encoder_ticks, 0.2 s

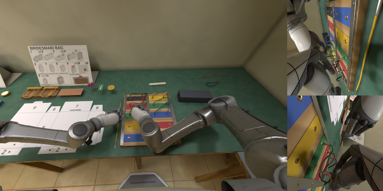R joints 53 31 -100 126 -22 -94 33, 501 -16 86, 76 -38 -53, 45 89 2, 0, tips 19 47 123, 20 62 123, 7 49 68, -11 47 61. L joints 48 67 -102 129 -47 -44 40, 491 146 82, 87 2 -49, -2 100 0, 20, tips 16 -26 122, 17 -76 123, 7 -47 80, -11 -44 71. Torso joints 732. Base. Head -2 49. Camera 133 -1 628, 66 -3 -75, -4 -100 0
2652,2402,905,3482,1800,981,2427,0,19,47,123,20,62,123,7,49,68,-11,47,61,2599,2811,887,3517,1509,1545,2501,20,16,-26,122,17,-76,123,7,-47,80,-11,-44,71,732,0,0,2048,2022,2601

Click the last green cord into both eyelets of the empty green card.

2647,2394,873,3442,1764,1005,2427,0,20,56,119,20,54,119,7,49,68,-11,47,60,2586,2774,881,3538,1553,1428,2466,20,15,-26,122,18,-76,123,7,-48,79,-11,-44,71,732,0,0,2048,2022,2601
